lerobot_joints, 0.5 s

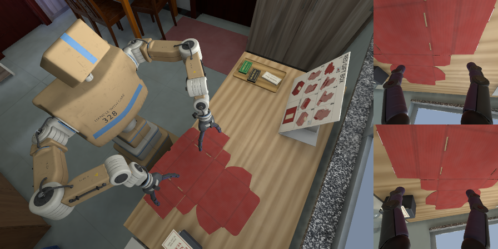R joints 108 28 -100 99 -71 -5 77, 501 -182 121, 37 12 -92, 8 98 16, 126, tips 0 -74 146, 0 74 147. L joints 103 18 -96 76 -69 0 49, 545 127 120, 32 -22 -92, 20 97 -16, 126, tips 0 75 146, 0 -74 147. Torso joints 416. Base. Camera 701 -179 962, -32 33 -89, 83 54 -10
{"right_j1.pos": 108.4, "right_j2.pos": 28.4, "right_j3.pos": -100.4, "right_j4.pos": 98.9, "right_j5.pos": -71.2, "right_j6.pos": -5.4, "right_j7.pos": 76.9, "right_grip.pos": 100, "right_thumb_x.pos": 0.0, "right_thumb_y.pos": -74.4, "right_thumb_z.pos": 146.1, "right_index_x.pos": 0.0, "right_index_y.pos": 73.7, "right_index_z.pos": 146.7, "left_j1.pos": 103.3, "left_j2.pos": 18.4, "left_j3.pos": -95.5, "left_j4.pos": 76.3, "left_j5.pos": -69.3, "left_j6.pos": 0.3, "left_j7.pos": 49.5, "left_grip.pos": 100, "left_thumb_x.pos": 0.0, "left_thumb_y.pos": 74.5, "left_thumb_z.pos": 146.0, "left_index_x.pos": 0.0, "left_index_y.pos": -74.0, "left_index_z.pos": 146.6, "t1.pos": 415.6, "forward.pos": 0.0, "left.pos": 0.0, "turn_left.pos": 0.0}

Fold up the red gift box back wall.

{"right_j1.pos": 95.7, "right_j2.pos": 27.2, "right_j3.pos": -106.8, "right_j4.pos": 96.9, "right_j5.pos": -53.3, "right_j6.pos": -33.4, "right_j7.pos": 67.8, "right_grip.pos": 100, "right_thumb_x.pos": 0.0, "right_thumb_y.pos": -74.4, "right_thumb_z.pos": 146.1, "right_index_x.pos": 0.0, "right_index_y.pos": 73.6, "right_index_z.pos": 146.8, "left_j1.pos": 91.0, "left_j2.pos": 19.2, "left_j3.pos": -100.7, "left_j4.pos": 77.7, "left_j5.pos": -45.1, "left_j6.pos": -20.1, "left_j7.pos": 41.0, "left_grip.pos": 100, "left_thumb_x.pos": 0.0, "left_thumb_y.pos": 74.6, "left_thumb_z.pos": 146.0, "left_index_x.pos": 0.0, "left_index_y.pos": -74.0, "left_index_z.pos": 146.6, "t1.pos": 414.5, "forward.pos": 0.0, "left.pos": 0.2, "turn_left.pos": 0.0}
